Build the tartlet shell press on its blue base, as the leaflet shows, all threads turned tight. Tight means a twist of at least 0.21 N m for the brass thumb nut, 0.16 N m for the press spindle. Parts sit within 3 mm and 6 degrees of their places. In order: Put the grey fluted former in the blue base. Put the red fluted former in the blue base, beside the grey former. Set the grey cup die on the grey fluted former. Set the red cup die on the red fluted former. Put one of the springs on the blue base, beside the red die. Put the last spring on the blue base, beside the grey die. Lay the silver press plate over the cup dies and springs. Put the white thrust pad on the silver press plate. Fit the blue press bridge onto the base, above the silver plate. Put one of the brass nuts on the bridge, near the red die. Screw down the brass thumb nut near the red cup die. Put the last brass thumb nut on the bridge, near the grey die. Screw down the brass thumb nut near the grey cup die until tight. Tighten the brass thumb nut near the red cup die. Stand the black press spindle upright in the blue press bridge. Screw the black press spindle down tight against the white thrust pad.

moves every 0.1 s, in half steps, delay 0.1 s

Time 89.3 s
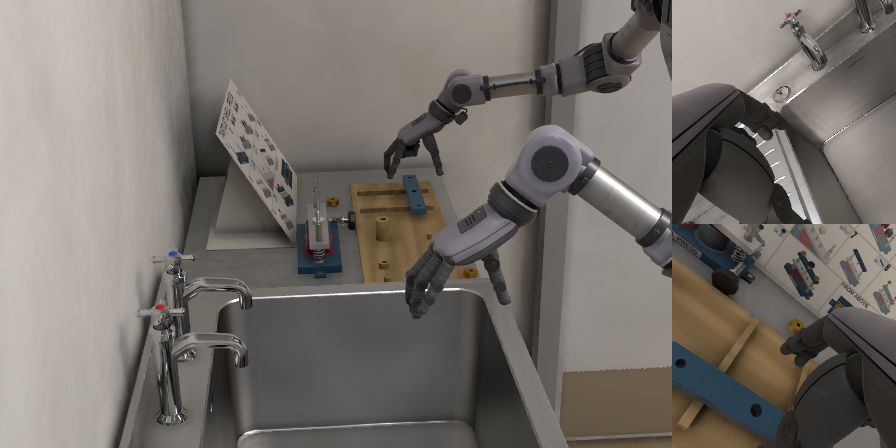C524 R539715804498600500400498496096t515489623i526604625m505606625r489540566l473538559e639650780 L534663547500600500600500504096t515512623i526395624m505394625r484394622l460398603e629656545

hold
hold
R500506500t500506501i500498500m500498500
R500512500t500509501i500495500m500495500
R499514499t500511501i499492500m500492500
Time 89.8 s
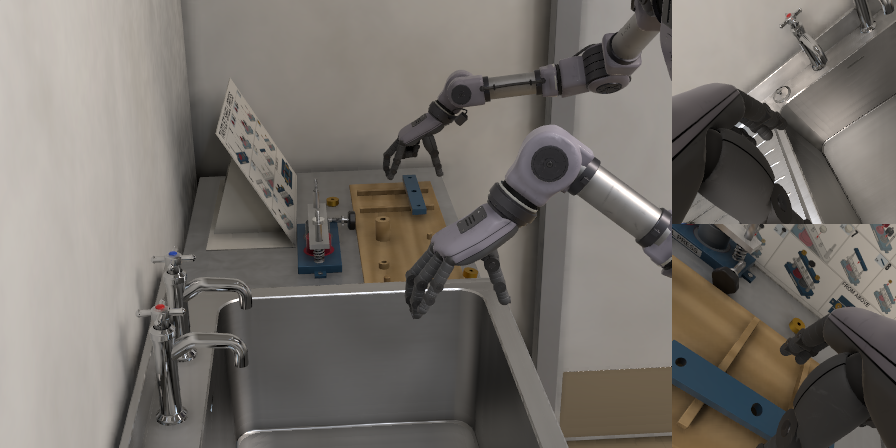C524 R539716804499600500400499496094t515493624i525601626m505604625r489540566l473538559e639651779 L534663547500600500600500504096t515512623i526395624m505394625r484394622l460398603e629656545

R499516499t500511500i499491499m500490500
R500520500t500511500i499491500m500489500
R500524500t500511500i499491500m500489500
R500526500t500511500i499490500m500489500
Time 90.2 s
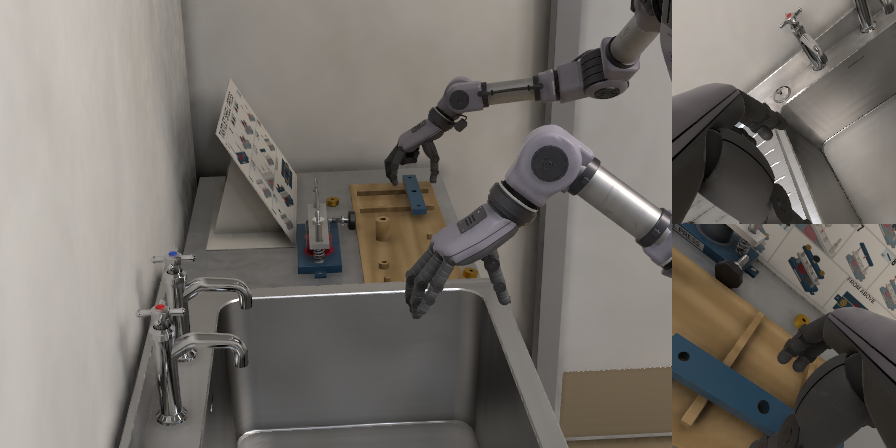C524 R539721804499600500400499496068t515507624i524589626m505591625r489540566l473538559e637653776 L534663547500600500600500504096t515512623i526395624m505394625r484394622l460398603e629656545

R499524499499500501500i499489500m500489500
R500520500t500505500i500495500m500489500
R500516500t500503500i500495500m500495500
R500514500t500503500i500496500m500496500
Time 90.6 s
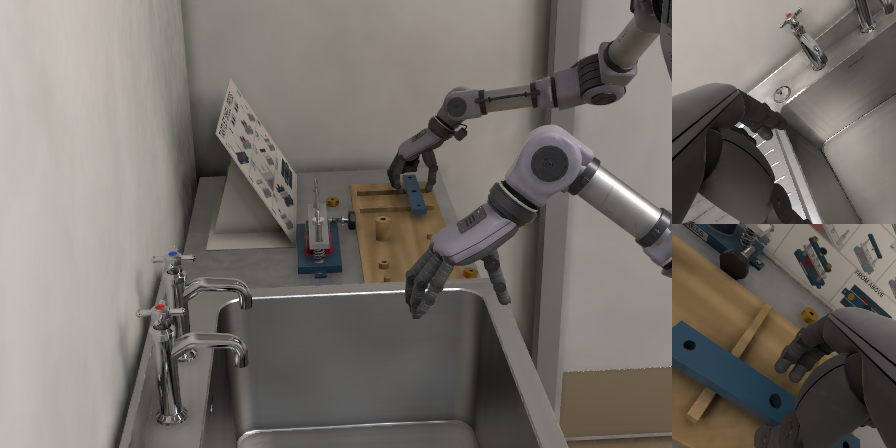C524 R539725804498600499400498496049t515515624i523580625m505579625r489540566l473538559e635655774 L534663547500600500600500504096t515512623i526395624m505394625r484394622l460398603e629656545

R500512500t500501500i500498500m500499500
R500508500t500506499i500496499m500496499r500500498l500500499
Rt500501500i500499500m500499500r500501500l500500501
Rt500503500i500498500m500498500r500501500l500500501
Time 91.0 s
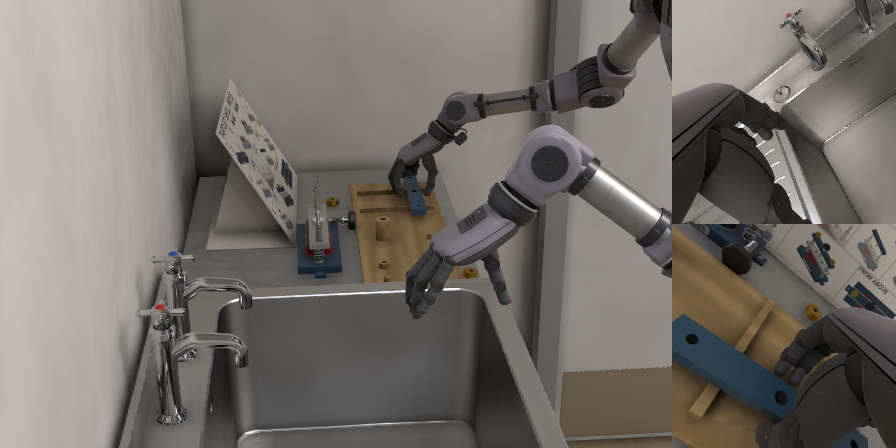C524 R539727804498600499400498496042t515519624i523576625m505576625r489540565l473538559e634656773 L534663547500600500600500504096t515512623i526395624m505394625r484394622l460398603e629656545

Rt500498501i500501501m500501501r500500501
Rt500501500i500499500m500499500
Rt500504500i500496500m500496500
Rt500505500i499494500m500495500
Rt500505500m500495500
Rt500504500i500495500m500495500
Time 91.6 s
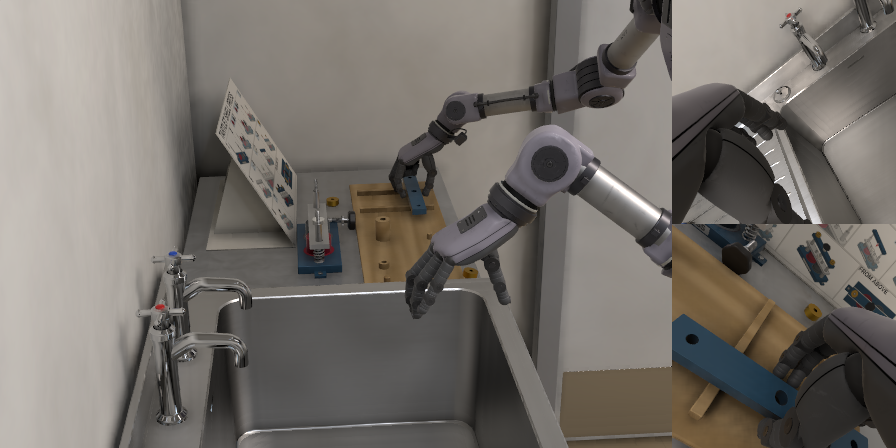C524 R539727804498600500400498496034t515522624i523571626m505572625r489540566l473538560e634656773 L534663547500600500600500504096t515512623i526395624m505394625r484394622l460398603e629656545

Rt500504500i499494500m500495500
Rt500504500i499494500m500495500
Rt500506499i500496499m500497499l500500499
Rt501519495i499491497m500492497r500500497l500500497
Rt503531489i499485495m500487494
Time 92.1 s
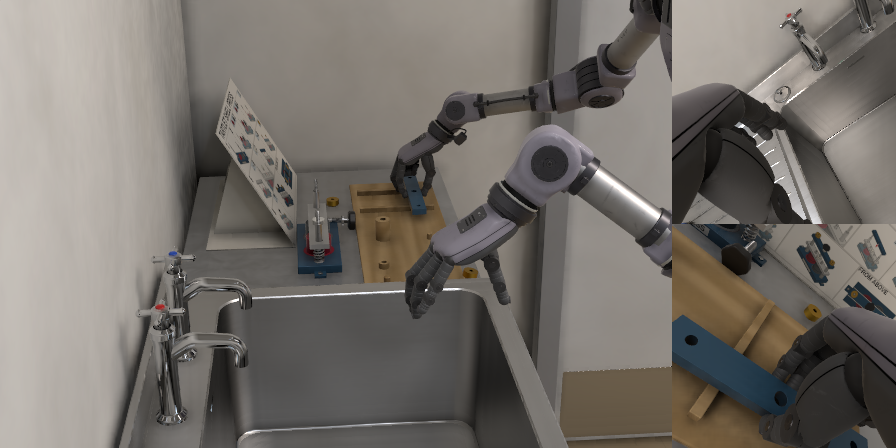C524 R539727804498600500400498496028t515524625i522568626m505568626r489540566l473538559e634656773 L534662547500600500600500504096t515512623i526395624m505394625r484394622l460398603e629656545

Rt504533487i499483494m500485493r500500497l500500497
Rt504533487i498481494m500483493r500500497l500500498
Rl500500498
Rr500500497l500500498
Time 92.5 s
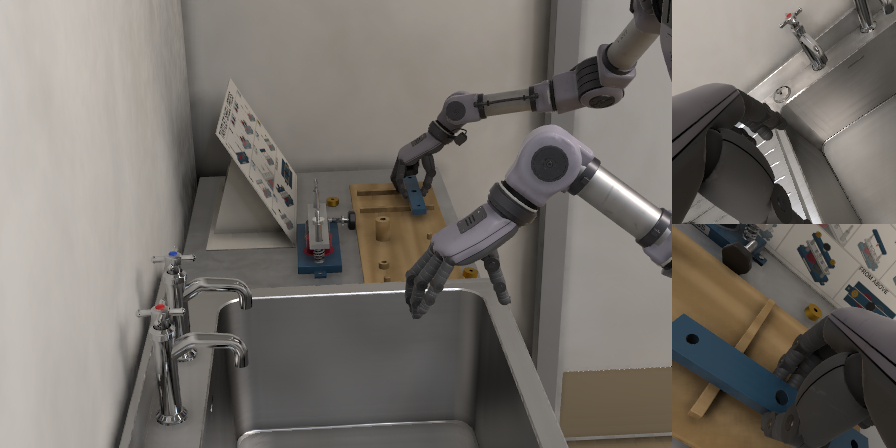C524 R539727804498600499400498496026t515526624i522567625m505567625r489540561l473538556e634656773 L534663547500600500600500504096t515512623i526395624m505394625r484394622l460398603e629656545

Rt504533487r500500497l500500498
R500496500
R500482500r500501497l500501498
R494464497
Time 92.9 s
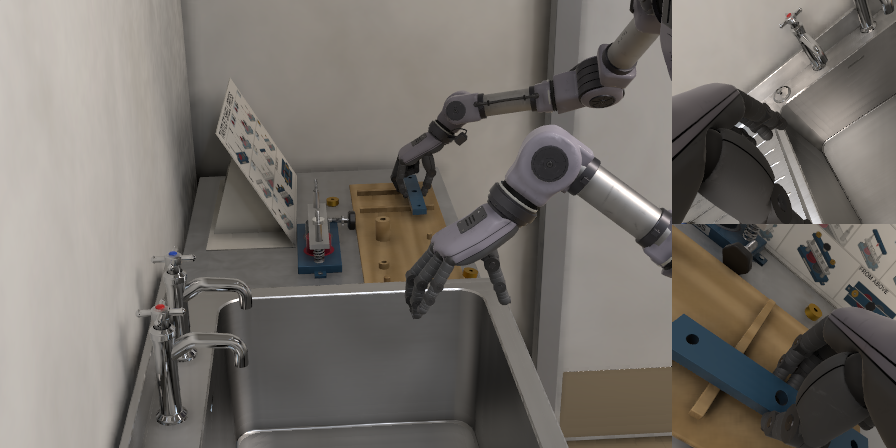C524 R539727803498600499400498496026t515526624i522567626m505567625r489540558l473538554e634656773 L534663547500600500600500504096t515512623i526395624m505394625r484394622l460398603e629656545

R478448483
R461440463r500501499l500501499
R447446443
R436456431
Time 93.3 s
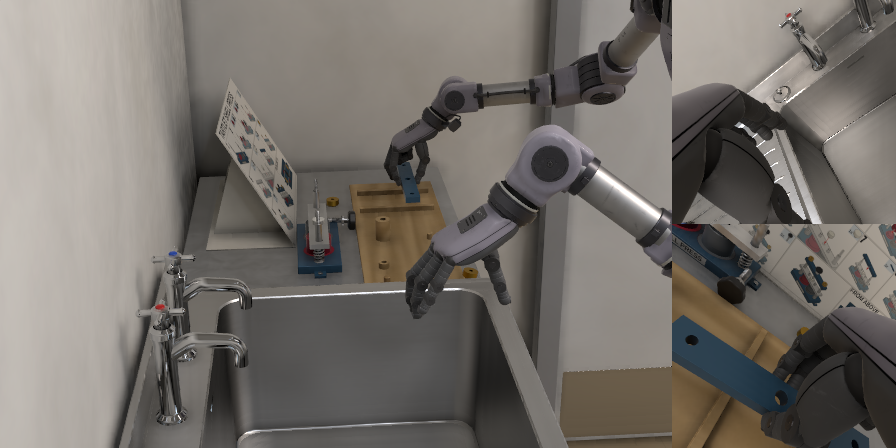C524 R532715796498600500400498496026t515526624i522567626m505567625r488542556l472539552e633656773 L534663547500600500600500504096t515512623i526395624m505394625r484394622l460398603e628656545

R429460427
R429462427
R430462428r500501500l500501499
R431462425
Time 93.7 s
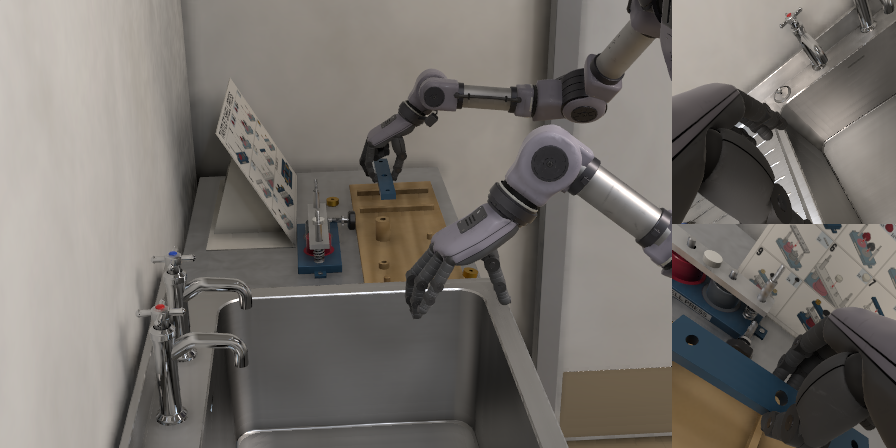C524 R519708782498600500400498496026t515526624i522567626m505567625r488542556l472539552e624661764 L534663547500600500600500504096t515512623i526395624m505394625r484394622l460398603e628656545

R432462427
R432462427
R432462430
R430460428
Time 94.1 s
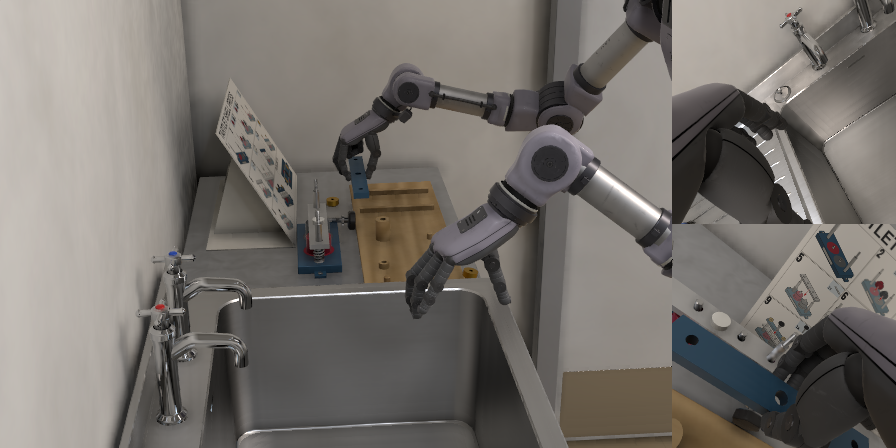C524 R504700765498600499400498496026t515526624i522567626m505567625r488543556l472540551e609663750 L534663547500600500600500504096t515512623i526395624m505394625r484394622l460398603e628656545

R430460428
R433464428
R439480434501500501500
R447498443
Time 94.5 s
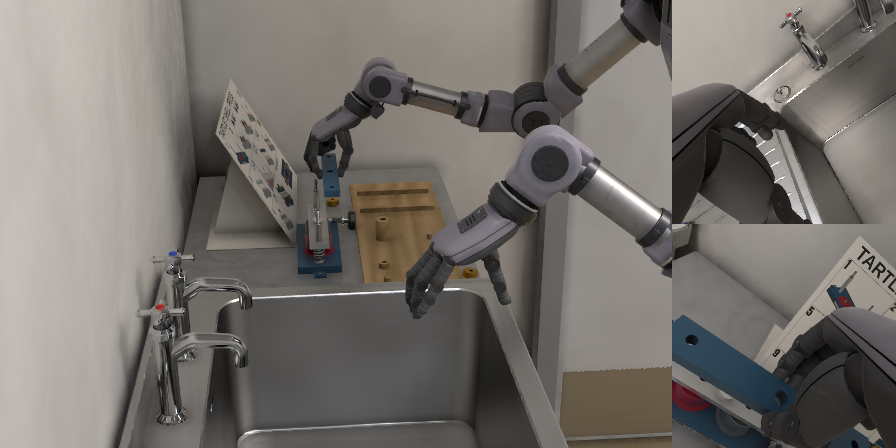C524 R488693748498600500400498496026t515526624i522567626m505567625r488543556l472540551e590657731 L534663547500600500600500504096t515512623i526395624m505394625r484394622l460398603e628656545

R471516467
R489524488
R499518501
hold
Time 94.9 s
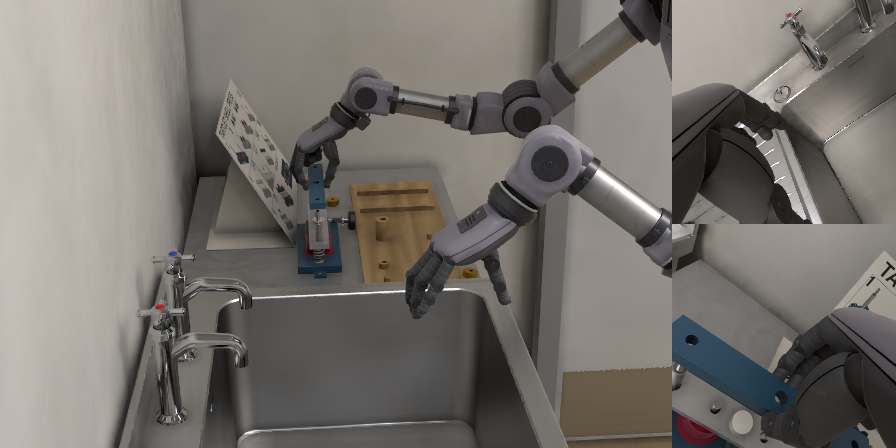C524 R484697743498600500400498496026t515526624i522567626m505567625r488543556l472540551e587655727 L535663547500600500600500504096t515512623i526395624m505394625r484394622l460398603e628656545

hold
hold
R501504501499500499500
R499508501
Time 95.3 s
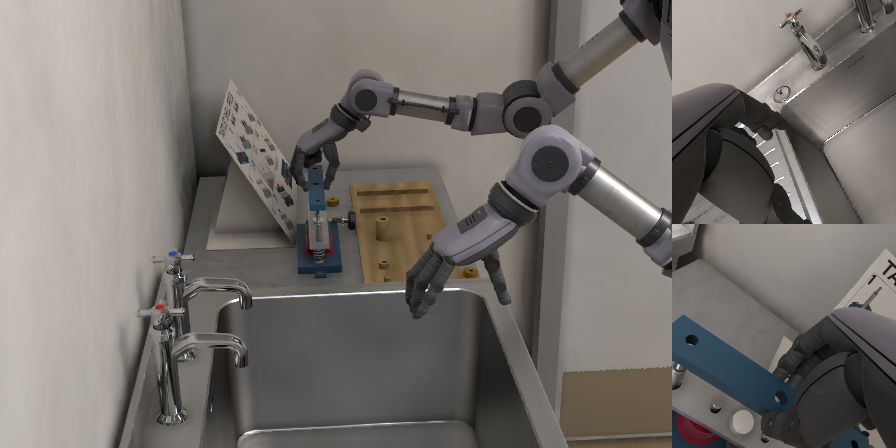C524 R484697743498600500400498496026t515526624i522567626m505567625r488543556l472540551e587655727 L534663547500600500600500504096t515512623i526395624m505394625r484394622l460398603e629656545

R499508501
R499508501
R500510500
R499508499
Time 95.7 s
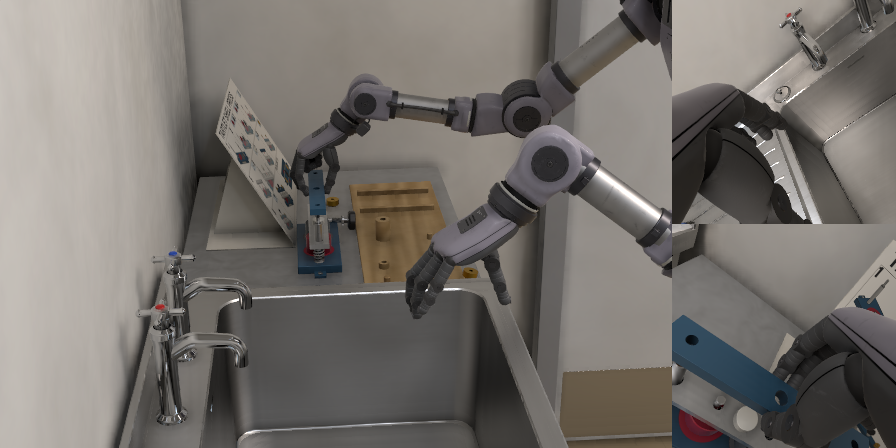C524 R484700744498600499400498496026t515526624i522567626m505567625r488543556l472540551e587655727 L534663547500600500600500504096t515512623i526395624m505394625r484394622l460398603e629656545

R499504499
hold
hold
hold
hold
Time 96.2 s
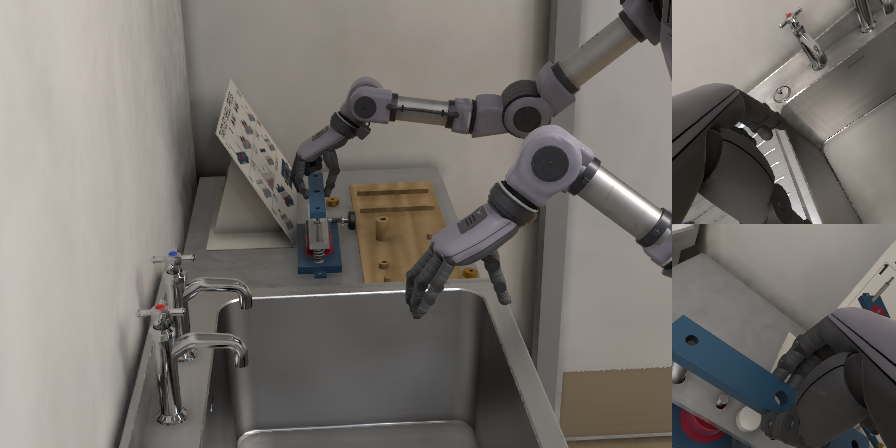C524 R484702743498600499400498496026t515526624i522567626m505567625r488543556l472540551e587655727 L534663547500600500600500504096t515512623i526395624m505394625r484394622l460398603e629656545

R499496501
R497496503
hold
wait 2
R499502499
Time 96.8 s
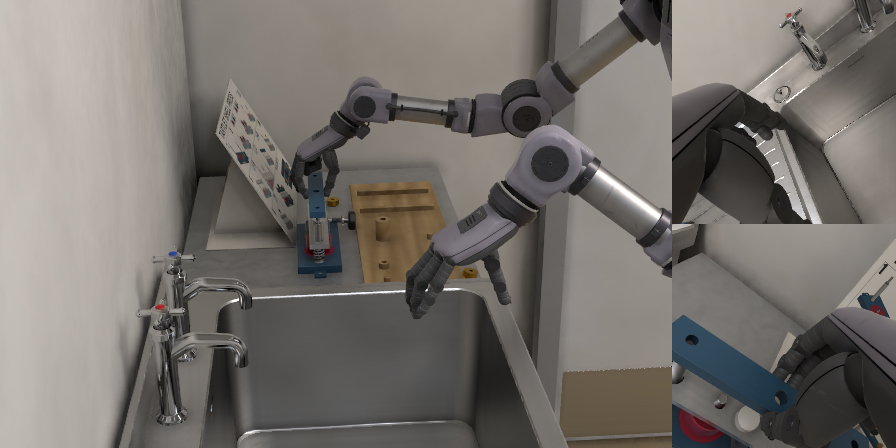C524 R484701744498600499400498496026t515526624i522567626m505567625r488543556l472540551e587655727 L534663547500600500600500504096t515512623i526395624m505394625r484394622l460398603e629656545

R499506499497500500500
R500512497
R500514500
R500514500
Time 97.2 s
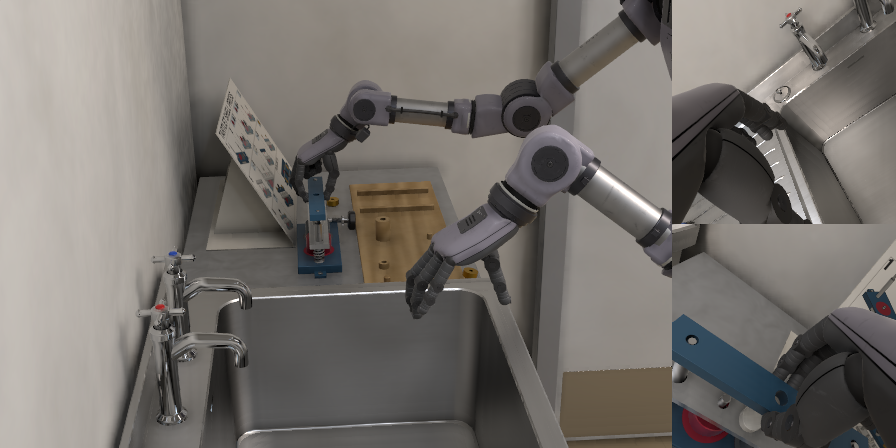C524 R484704743498600498400498496026t515526624i522567626m505567625r488543556l472540551e587655727 L534663547500600500600500504096t515512623i526395624m505394625r484394622l460398603e629656545

R499512501t505533487
hold
hold
hold
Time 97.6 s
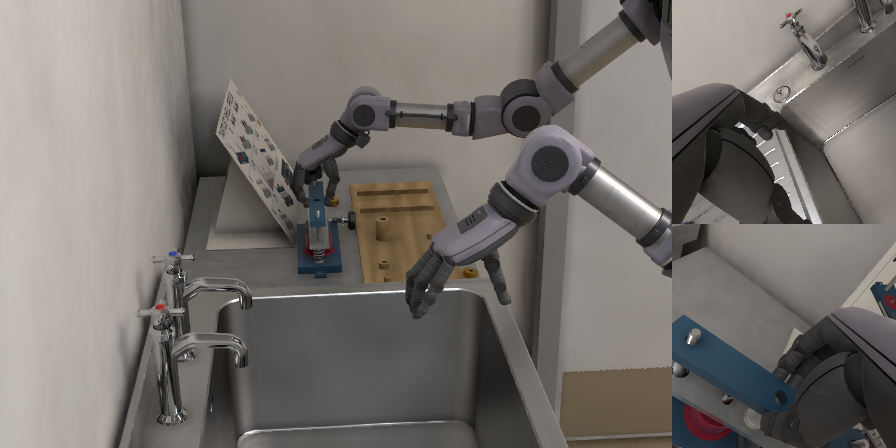C524 R484706743498600498400498496026t515526624i522567626m505567625r488543556l472540551e586655727 L534663547500600500600500504096t515512623i526395624m505394625r484394622l460398603e629656545

R500502500t504526492i499486496m500488496
Rt501509498i500495499m500496499
R500500500t500499500i500501500m500501500
R500500500
R500498500i500501500m500501500
R500494500t500500499i500501500m500501500
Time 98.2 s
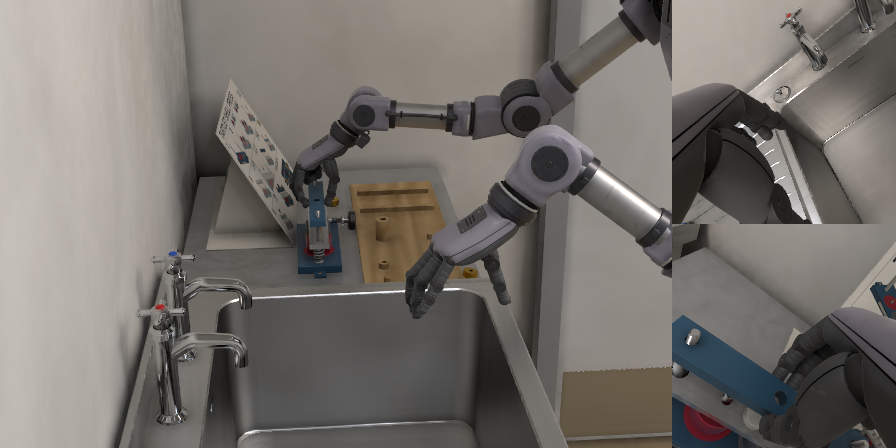C524 R483706743498600498400498496030t515524625i522569626m505569625r488543556l472540551e586655727 L534663547500600500600500504096t515512623i526395624m505394625r484394622l460398603e629656545

R500482500t500498500i500503500m500503500
R506470497t500494500i501506500m500506500r500499503l500499502
R527466488501492501500t500492500i501507500m500508500r500499505l500499504
R556472474501482504500t500495500m500505500r500499505l500499504
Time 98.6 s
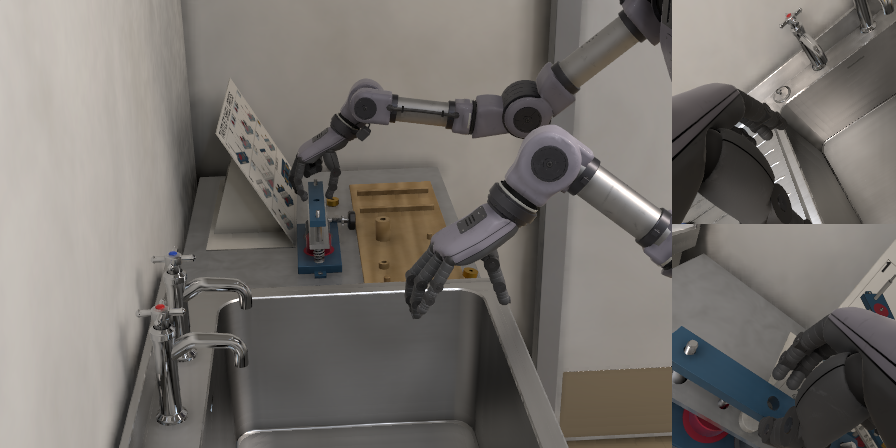C524 R486700742498600499400497494041t515519624i523575626m505575626r488542559l472539553e589657727 L534662547500600500600500504096t515512623i526395624m505394625r484394622l460398603e629656545

R580490462503476506500i500502500m500501500r500499505l500499505
R591508456503474506500r500499505l500499504
R597516451501472507500r500499504l500499504
R600520451501470507500t500501500
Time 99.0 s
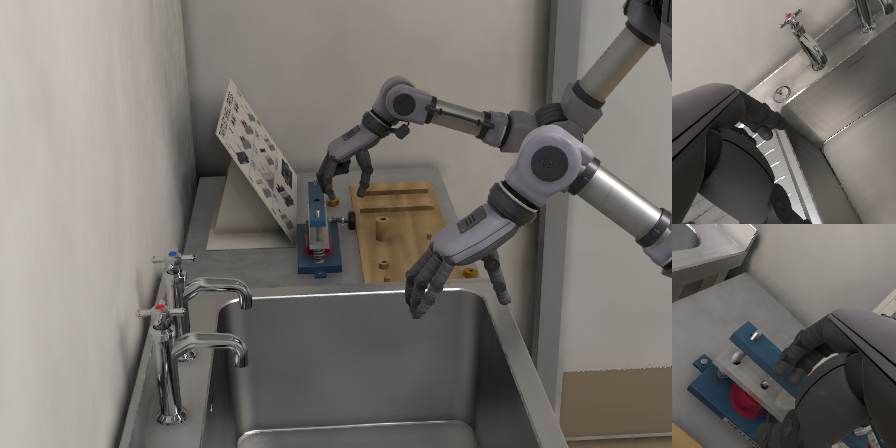C524 R505700733492600500404492475045t515517624i523577626m505576626r489541565l473538558e609671729 L534662547500600500600500504096t515512623i526395624m505394625r484394622l460398603e628656545

R597518454503470506500r500499501
R596518455503470506500
R596518455501470507500
R598518452501470507500
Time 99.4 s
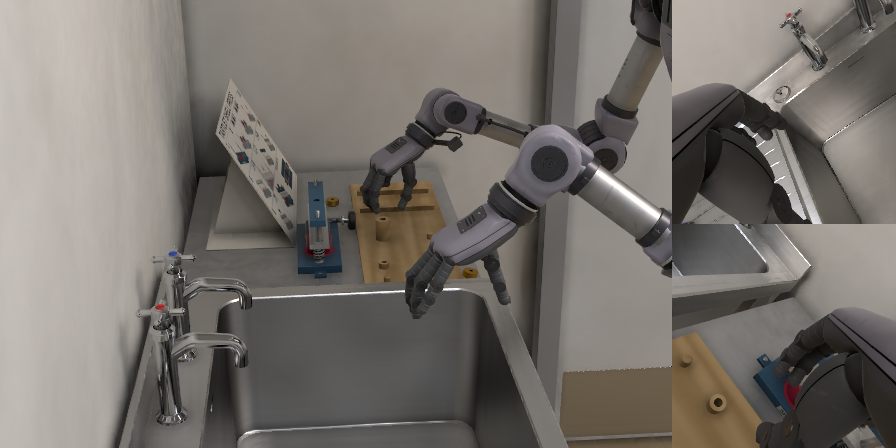C524 R526704723486599501412488454044t515517624i523577626m505576626r489540566l473538559e630679729 L534662547500600500600500504096t515512623i526395624m505394625r484394622l460398603e628656545

R597518454503472506500
R596518452503472506500
R598518452501470507500
R596522455501470507500
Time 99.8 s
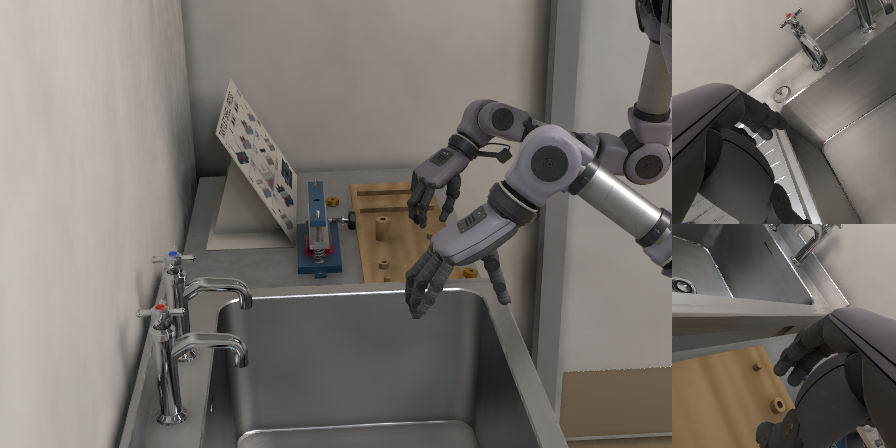C524 R547707713480598499425485436044t515517624i523577626m505576626r489540566l473538559e651681726 L534662547500600500600500504096t515512623i526395624m505394625r484394622l460398603e628656545

R577534462503476506500
R557548470501482504500
R533550482
R511540497499496499500
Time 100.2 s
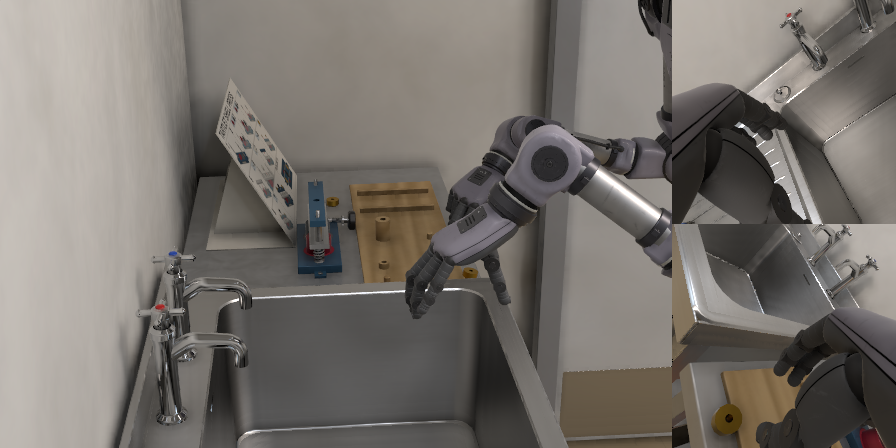C524 R560716706477597498435483426044t515517624i523577626m505576626r489540566l473538559e664680721 L535663547500600500600500504096t515512623i526395624m505394625r484394622l460398603e628656545

R500520500
R499506501500500500500
hold
hold
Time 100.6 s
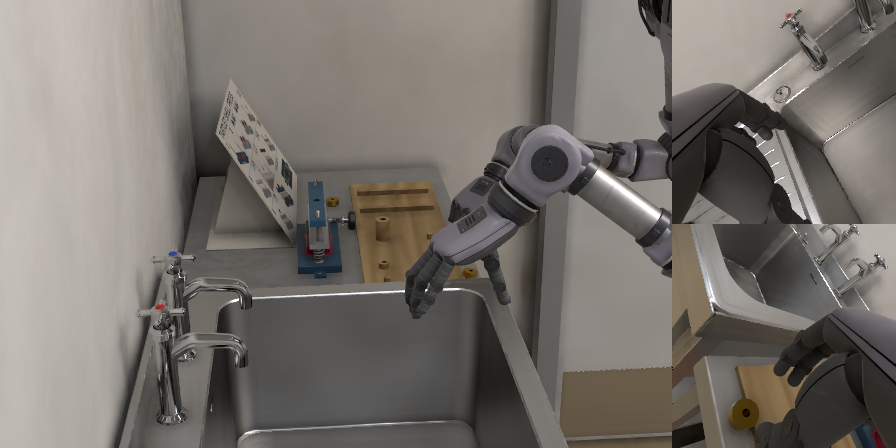C524 R560719706477597498435483426044t515517624i523577626m505576626r489540566l473538559e665680722 L534663547500600500600500504096t515512623i526395624m505394625r484394622l460398603e629656545

hold
Rt500497501i500504501m500496498
Rt500488501i501513501m500482487
Rt500478500i502522500m500470468
Rt500475498i502522498m500475459
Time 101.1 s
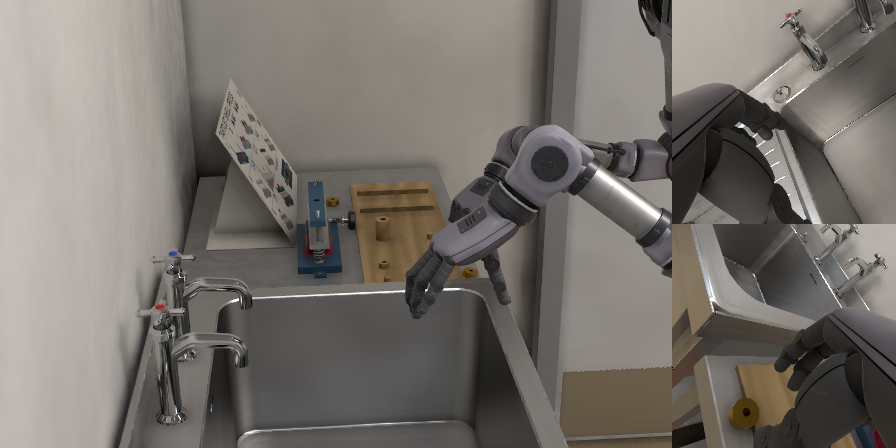C524 R560719706477597498435483426052t515506626i524590627m505556610r489540566l473538559e665680722 L534663547500600500600500504096t515512623i526395624m505394625r484394622l460398603e629656545

Rt500482497i501515497m500487468
Rt500491498m500499483
Rm500499491
hold
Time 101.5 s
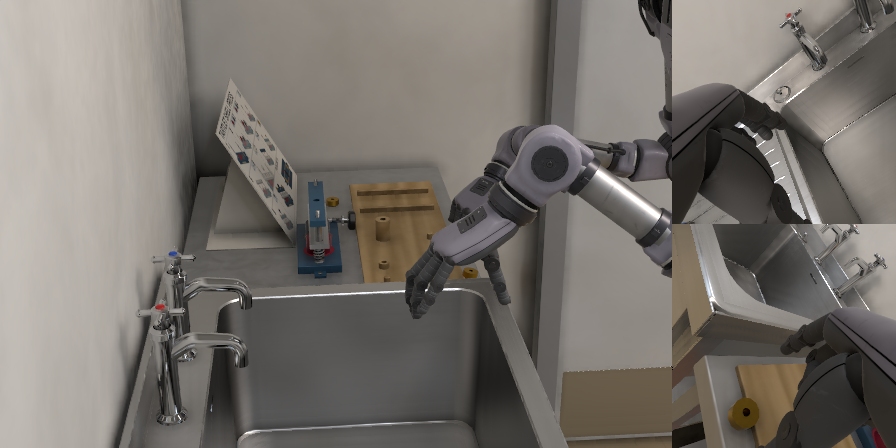C524 R560719706477597498435483426072t515488623i526605624m505545577r489540566l473538559e665680722 L534663547500600500600500504096t515512623i526395624m505394625r484394622l460398603e629656545

hold
hold
R499506499t500502501i499493502
R499510499t500505501i499490501
R499512499t500508501i499488501
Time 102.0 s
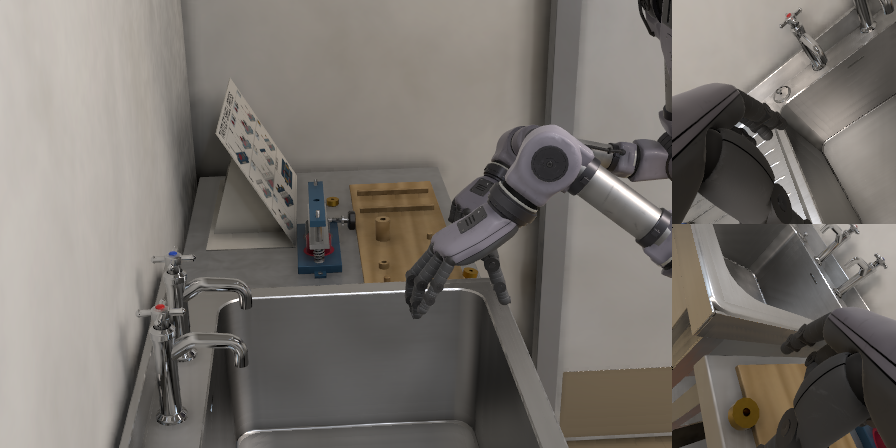C524 R560720706477597498435483426069t515489623i526601625m505543574r489540566l473538559e664680721 L534663547500600500600500504096t515512623i526395624m505394625r484394622l460398603e629656545

R500514500501500499500t500510501i499489500
R500516500t500511501i499490500
R499516499t500508499i499490500
R497520500500500497500t500505499i499490500
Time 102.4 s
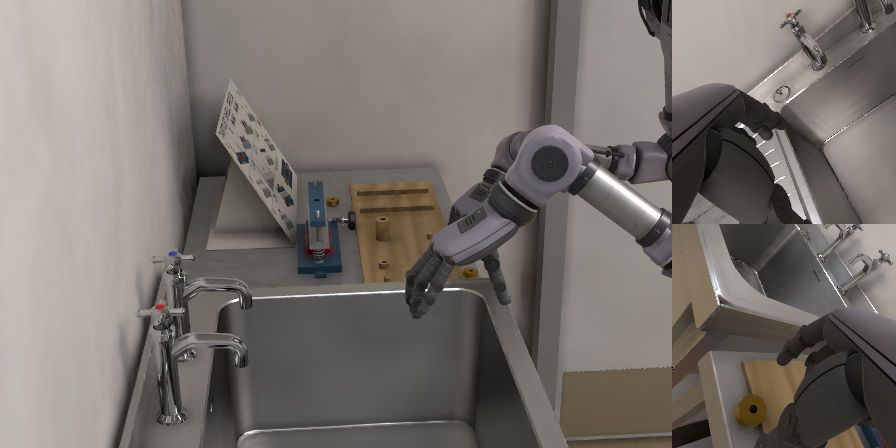C524 R560723706478598498435484426048t515501625i524587626m505543574r489540566l473538559e664680721 L534663547500600500600500504096t515512623i526395624m505394625r484394622l460398603e629656545

R499522501t500506499i499490500
R499522501t500509500i500495500
R500518500t500511500i500496500
R499514499t500505500i500499500
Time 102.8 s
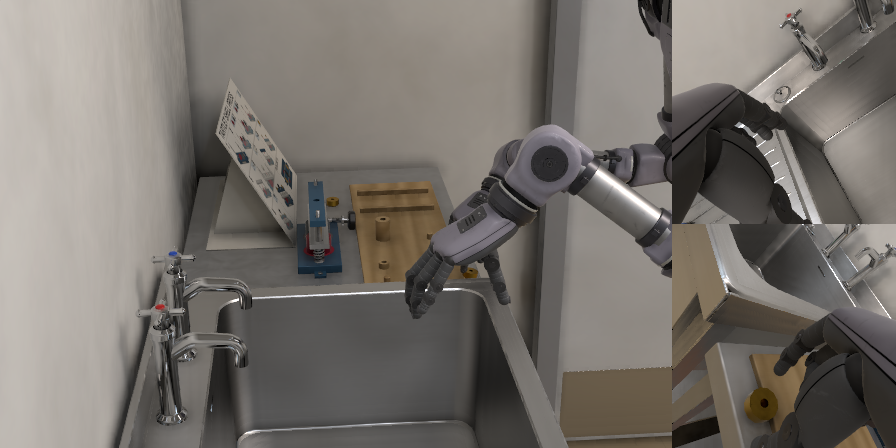C524 R559728706479598498435485426035t515510624i523577626m505543574r489540566l473538559e663680720 L534663547500600500600500504096t515512623i526395624m505394625r484394622l460398603e629656545

R500512500t500505500i499490499m500500499r500500499l500500499
R500512500t500498500i500499500m500501500r500501500l500499500
R500512500t500501500m500500501r500500501
Ri500503500m500500501r500500501l500500501
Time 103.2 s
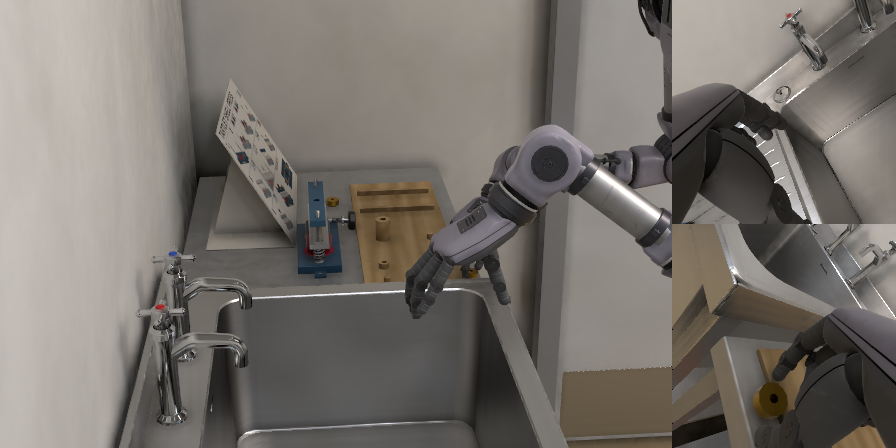C524 R559730706479598498435485426027t515515624i523570625m505543574r489540565l473538559e663680720 L534663547500600500600500504096t515512623i526395624m505394625r484394622l460398603e629656545

Rt500505500i500502500
Ri500501500
Rt500506500
Rt500503500i500498500
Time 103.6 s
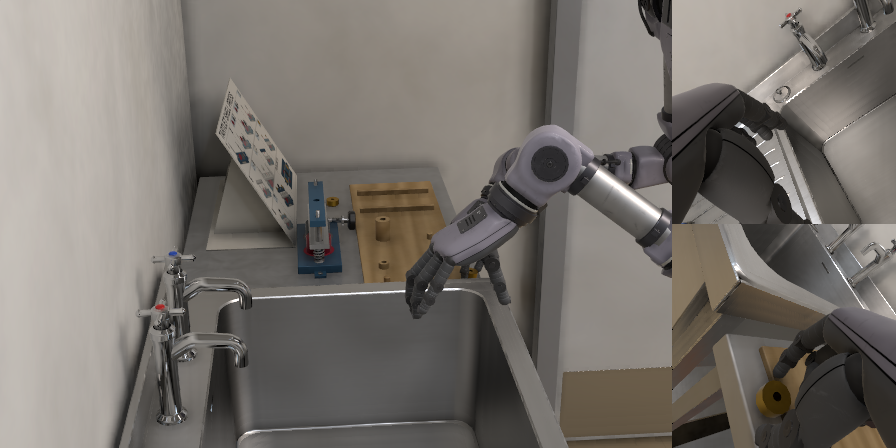C524 R559731706479598498435485426026t515518625i523574626m505543575r489540566l473538560e663681720 L534663547500600500600500504096t515512623i526395624m505394625r484394622l460398603e629656545

Rt500504500i500495500
Rt500505500
Ri500495500
Rt500505500i500495500
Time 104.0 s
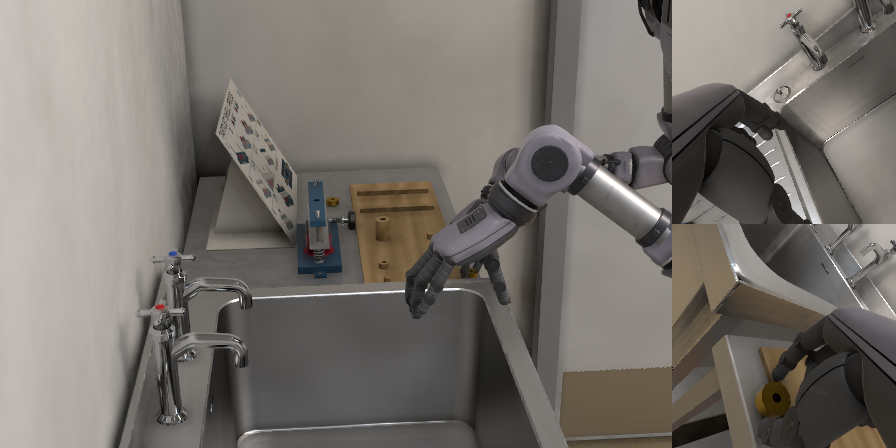C524 R559731706479598498435485426020t515523625i523571626m505543575r489540566l473538560e663681720 L534663547500600500600500504096t515512623i526395624m505394625r484394622l460398603e629656545

Rt500505500i500494500
Rt500505500i499494500
Rt500505500i499493500
Rt500502500i499492499
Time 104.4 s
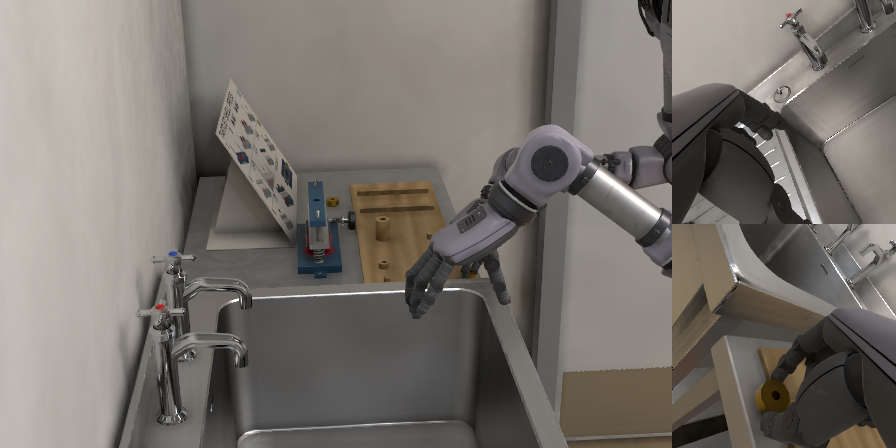C524 R559730706479598498435484426013t515527625i522567627m505543575r489540566l473538560e663680720 L534662547500600500600500504096t515512623i526395624m505394625r484394622l460398603e629656545

Rt500502499i499495498
Rt500507498i499492497m500500498r500500499l500500499
Rt501513497i499489497m500500497r500500497l500500497
Rt502514497i499488497m500500497
Rt502513497m500500497r500500497l500500497
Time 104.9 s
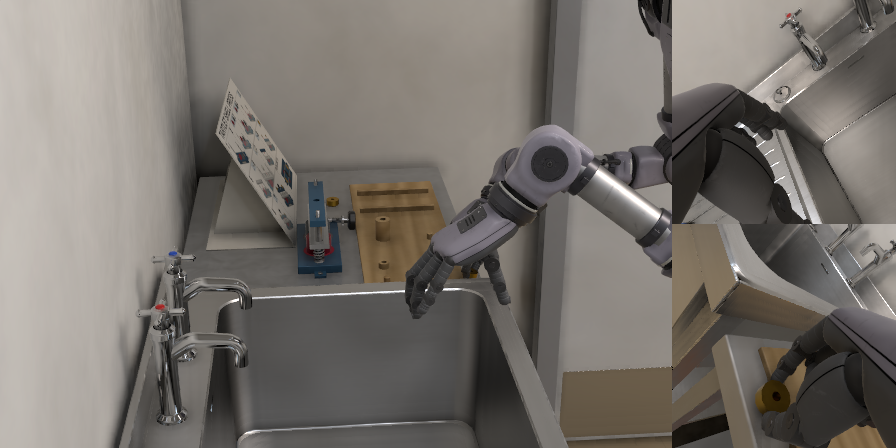C524 R559731706479598498435484426012t514528624i522565626m505544572r489540564l473538558e663680720 L534663547500600500600500504096t515512623i526395624m505394625r484394622l460398603e629656545

Ri499487496m500500497r500500497l500500498
Rm500500497r500500497l500500498
Rm500500497r500500497l500500498
R501500501
R501486501t503512497m500500497r500501497l500501498
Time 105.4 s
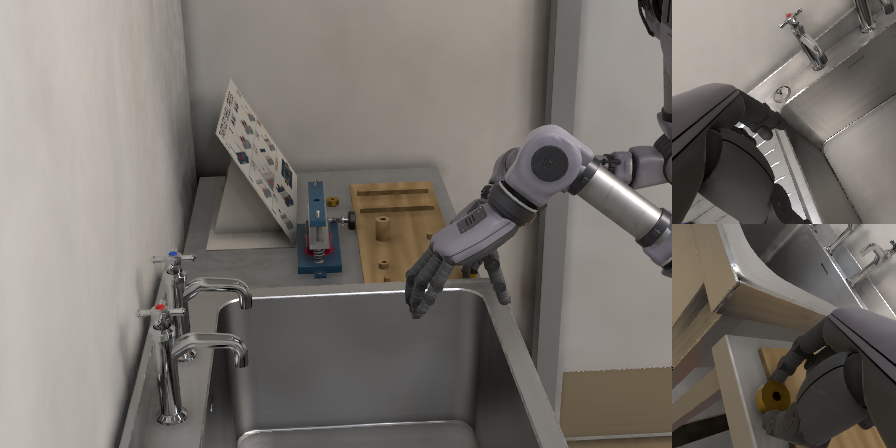C524 R559731706479598498435485426011t514528624i522565626m505544567r489540560l473538554e663680720 L534663547500600500600500504096t515512623i526395624m505394625r484394622l460398603e629656545

R499470501t503510497i499489497m500500497l500501498
R486452508500504497500t502506498i499493498m500500497r500501498
R470440518500506497500m500501499r500501499l500501499
R450444532499510496500t501508498r500501500
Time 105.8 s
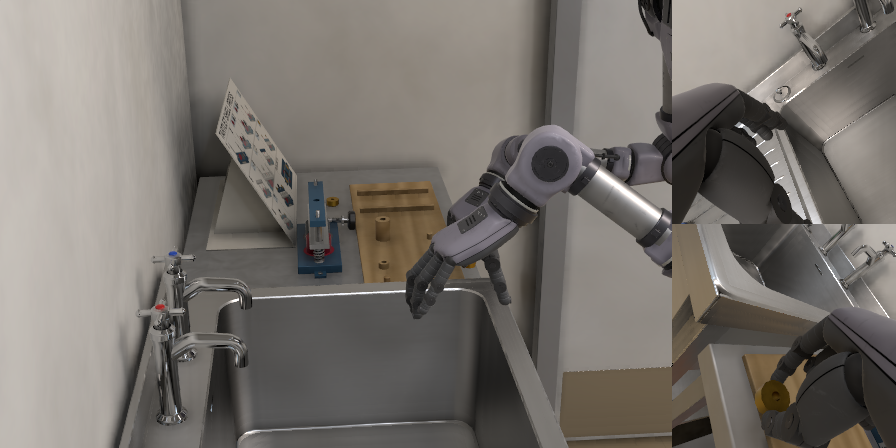C524 R556721708480598499433485427012t515527624i522565626m505544564r488541557l473539552e660681722 L534663547500600500600500504096t515512623i526395624m505394625r484394622l460398603e629656545

R433454546499516493500t501510498i499491498
R423458552500518492500t502511498i499490497m500500499r500501500
R424460551500518492500t502512498i499489497r500501499l500501499
R426462550499518493500t502512497i499487496
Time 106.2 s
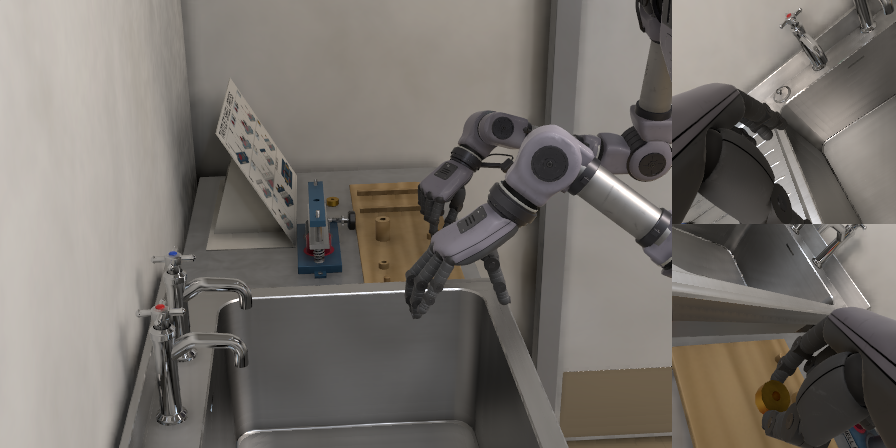C524 R543713717485599500425489435012t515528624i522565626m505545564r488542557l472539552e648681729 L534663547500600500600500504096t515512623i526395624m505394625r484394622l460398603e629656545

R424462551499518493500i499488496
R426462553500516492500m500501499r500500499
R426462550500516492500
R426462550500518492500
